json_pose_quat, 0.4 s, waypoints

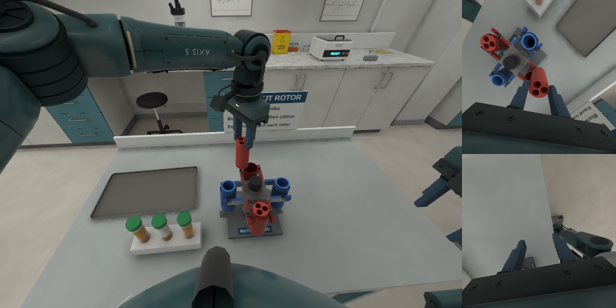R 240 -385 233, 0 0 -100, -100 -1 0, 53. L 480 -64 238, 0 1 -100, 87 50 0, 38. Base. Camera 113 -6 522, 74 -5 -67, -7 -100 0
{"right": {"position": [0.240, -0.385, 0.233], "rotation": [0.000, 0.709, -0.705, -0.001], "gripper": 0.053}, "left": {"position": [0.480, -0.064, 0.238], "rotation": [0.002, -0.500, -0.866, -0.004], "gripper": 0.038}, "base": [0.000, 0.000, 0.000]}

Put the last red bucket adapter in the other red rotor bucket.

{"right": {"position": [0.240, -0.384, 0.234], "rotation": [-0.001, 0.709, -0.705, -0.001]}, "left": {"position": [0.477, -0.092, 0.238], "rotation": [-0.001, -0.513, -0.858, -0.004], "gripper": 0.032}}
